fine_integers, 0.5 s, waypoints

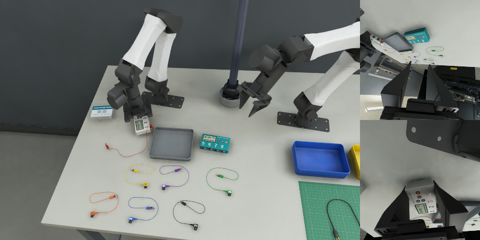R 172 -358 16, 10 10 -99, -45 89 5, 60. L 195 70 171, 45 -47 -76, 57 80 -15, 41. Camera 848 53 919, -59 -21 -78, -25 97 -6
17191,-35774,1568,-6867,29371,1172,5974,19534,7007,17131,6937,23896,-4551,4075

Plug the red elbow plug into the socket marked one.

17406,-35863,1417,-6718,29357,1053,4974,19534,7012,17115,6934,23900,-4536,4060
